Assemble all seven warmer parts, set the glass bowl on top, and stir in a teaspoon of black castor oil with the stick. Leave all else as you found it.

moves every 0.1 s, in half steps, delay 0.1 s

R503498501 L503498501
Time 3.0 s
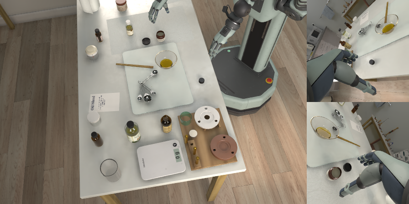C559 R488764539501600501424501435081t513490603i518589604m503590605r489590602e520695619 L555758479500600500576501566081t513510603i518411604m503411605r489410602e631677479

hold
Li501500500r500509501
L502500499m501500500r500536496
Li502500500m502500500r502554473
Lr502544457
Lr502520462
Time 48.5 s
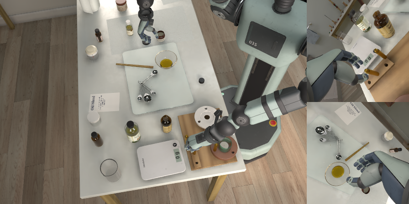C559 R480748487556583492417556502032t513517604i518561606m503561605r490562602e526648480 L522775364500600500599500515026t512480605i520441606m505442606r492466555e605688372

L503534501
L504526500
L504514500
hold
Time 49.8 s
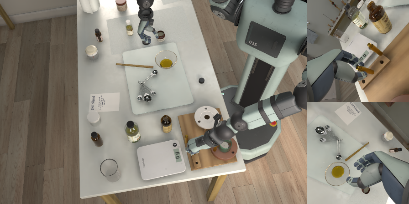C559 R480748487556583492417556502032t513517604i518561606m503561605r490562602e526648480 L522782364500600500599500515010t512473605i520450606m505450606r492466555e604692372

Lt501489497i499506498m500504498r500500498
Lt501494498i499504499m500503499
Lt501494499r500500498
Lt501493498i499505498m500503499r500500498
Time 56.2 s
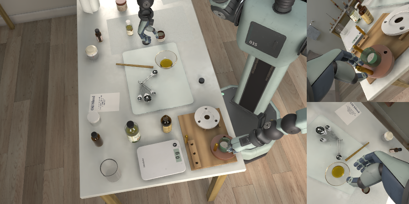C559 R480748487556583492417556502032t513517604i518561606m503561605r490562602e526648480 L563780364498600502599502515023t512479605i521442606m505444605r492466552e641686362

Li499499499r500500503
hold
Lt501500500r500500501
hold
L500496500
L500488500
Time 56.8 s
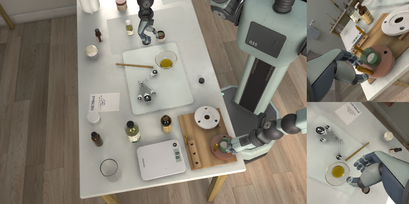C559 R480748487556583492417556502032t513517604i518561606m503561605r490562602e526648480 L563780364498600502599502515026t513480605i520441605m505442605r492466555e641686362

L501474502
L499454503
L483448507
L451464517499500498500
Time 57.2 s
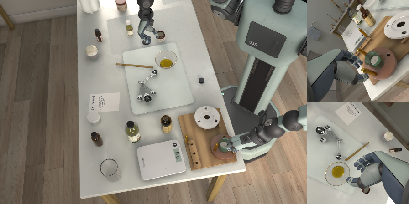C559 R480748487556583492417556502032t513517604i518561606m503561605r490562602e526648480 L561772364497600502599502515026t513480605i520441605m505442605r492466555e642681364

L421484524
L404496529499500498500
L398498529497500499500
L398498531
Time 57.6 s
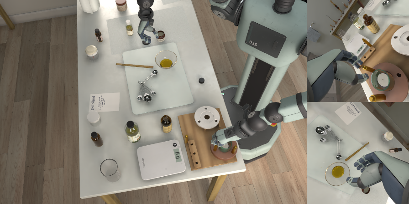C559 R479749487556583492417556502032t513517604i518561606m503561605r490562602e526648480 L542770370499600502599501515026t513480605i520441605m505442605r492466555e623679368

L399498533497500499500e406520528
L400500530
L408500528498500501500
L425502523498500501500
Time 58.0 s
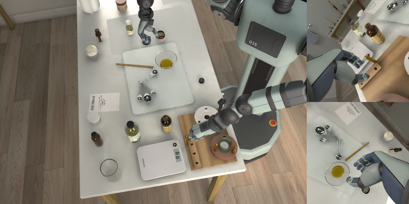C559 R480748487556583492417556502032t513517604i518561606m503561605r490562602e526648480 L521771376500600501599500515026t513480605i520441605m505442605r492466555e605683375

L448506516
L473512508
L493512503
hold
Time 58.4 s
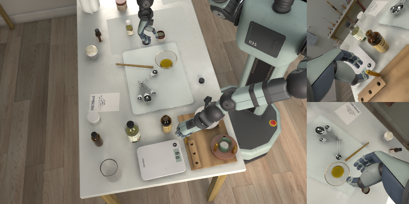C559 R480749487556583492417556502032t513517604i518561606m503561605r490562602e527647480 L514773378500600500599500516026t513480605i520441605m505442605r492466555e598687378

L504502500
hold
hold
L503498501
hold
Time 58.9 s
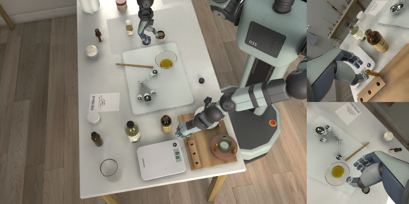C559 R480748487556583492417556502032t513517604i518561606m503561605r490562602e526648480 L514773378500600500599500515026t513480605i520441605m505442605r492466555e598687378

hold
L504498500
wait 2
L504508499
L506516498
L506528498
L504534499
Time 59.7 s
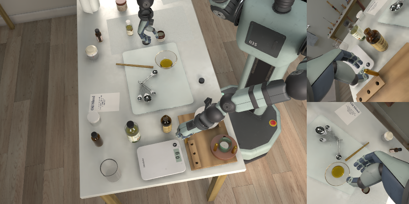C559 R480748487556583492417556502032t513517604i518561606m503561605r490562602e526648480 L514776378500600500599500515026t513480605i520441605m505442605r492466555e597689378

L503534501
L503524501
hold
L504502500
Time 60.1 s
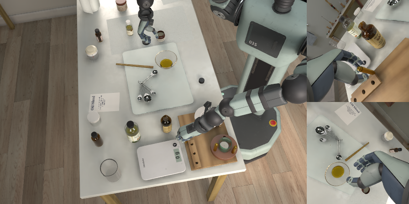C559 R480749487556583492417556502032t513517604i518561606m503561605r490562602e526648480 L514782378500600500599500515026t513480605i520441605m505442605r492466555e596692377

hold
hold
Lt500498500i500501500m500502500
Lt500494500i500504500m500505500
Li500508500m500505500
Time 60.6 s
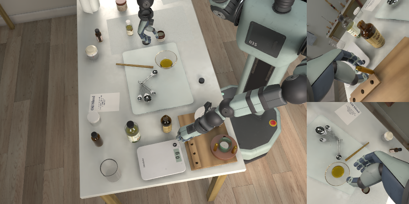C559 R480748487556583492417556502032t513517604i518561606m503561605r490562602e526648480 L514782378500600500599500515024t513479605i520442605m505443605r492466555e596692377

Lt500495500i500509500m500506500
Lt500495500i500504500m500506500
Lt500499500m500501500
Lt500494498i500502499m500502498
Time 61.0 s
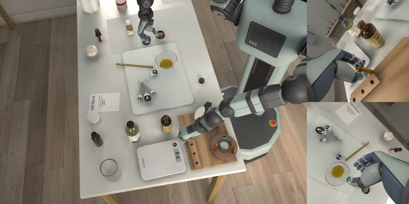C559 R480748487556583492417556502032t513517604i518561606m503561605r490562602e526648480 L514782378500600500599500515011t513473605i520449605m505450606r492466555e596692377

Lt501490497i499505499m500504498r500500498
Lt500494498i499503499m500502499
Li499503499m500502499r500500498
Lt501494498i499504499m500503499r500500498
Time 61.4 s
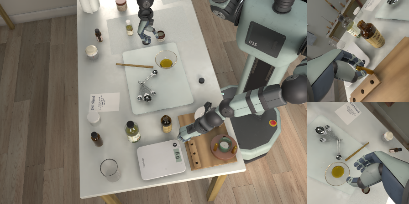C559 R480748487556583492417556502032t513517604i518561606m503561605r490562602e526648480 L514782378500600500599500515008t513471604i520450605m505450605r492466553e596692377

Lt501492498i500505499r500500498
Lr500500498
Li499505498m500504499r500500498
L502490499t501492497i499506498r500500498
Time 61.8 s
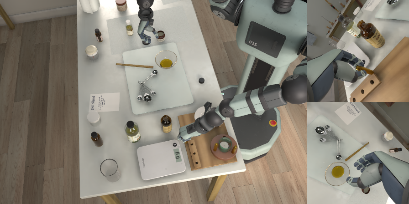C559 R480748487556583492417556502032t513517604i518561606m503561605r490562602e526648480 L514782378500600500599500515008t513470604i520450605m505451605r492466551e596692377

L502482499t501491497r500500498
L503470501
L503460501m500504498r500499498
L504442500
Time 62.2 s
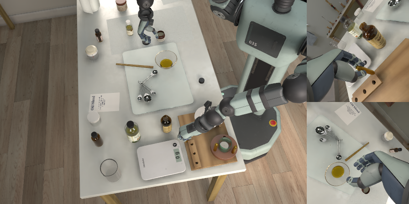C559 R480748487556583492417556502032t513517604i518561606m503561605r490562602e526648480 L514778378500600500599500515007t513470604i520450605m505451605r492466549e597689378

L511430502t501489497i498506498m500505498
L540438504t501488496i498507498m500506498r500499499
L573456506501500502500t501487495m500506497e564460477
L596476510t501488496i499508497e578468469
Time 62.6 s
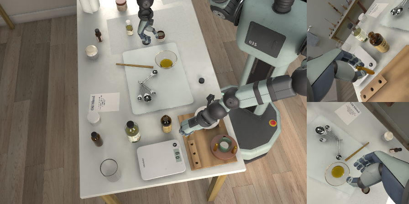C559 R479749487556583492417556502032t513517604i518561606m503561605r490562602e527648480 L519766378500600500599500515007t513470604i520450605m505451605r492464547e606679376

L607490510500500504500t501489496
L614498511i499507498m499505498
L610500513499500503500
L601506512501500502500i498506498
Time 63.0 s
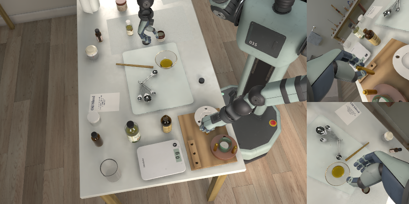C559 R480748487556583492417556502032t513517604i518561606m503561605r490562602e526648480 L541764380497600499599503515007t513470604i521451605m505451605r492464547e624674371

L587518509501500502500
L556536506
L523550504t502490497
L504546500
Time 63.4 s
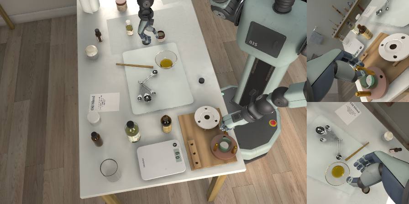C559 R480748487556583492417556502032t513517604i518561606m503561605r490562602e526648480 L556770382495600499599505515007t513470604i520451605m505452605r492464547e632677367

L500530500
L501514502
hold
hold
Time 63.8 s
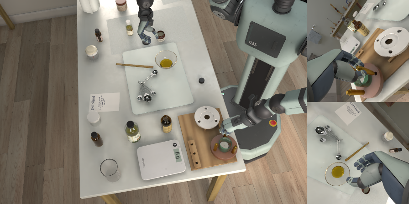C559 R480748487556583492417556502032t513517604i518561606m503561605r490562602e526648480 L556775382496600499599504515007t513470604i520451605m505452605r492464547e631680366

hold
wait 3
L501498502
hold
Lt501490497m500504498
